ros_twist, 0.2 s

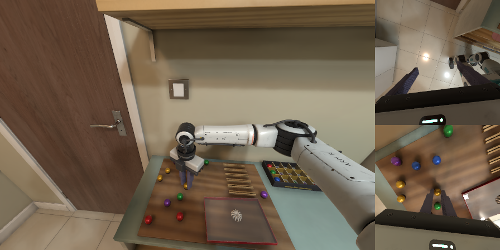R 477 -151 39, 0 0 -100, -85 -53 0, 23. L 271 400 196, 0 0 -100, 0 -100 0, 128. Base. Head -21 30. Camera 154 -32 530, 81 -31 -50, -36 -93 0

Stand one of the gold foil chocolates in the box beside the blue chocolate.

right_twist: {linear: {x: 0.000, y: 0.000, z: 0.000}, angular: {x: 0.00, y: 0.00, z: 0.00}}
right_gripper: {position: 0.020}
left_twist: {linear: {x: 0.000, y: 0.000, z: 0.000}, angular: {x: 0.00, y: 0.00, z: 0.00}}
left_gripper: {position: 0.128}
cmd_vel: {linear: {x: 0.000, y: 0.000}, angular: {z: 0.00}}
head: {pan: 0.00, tilt: 0.00}
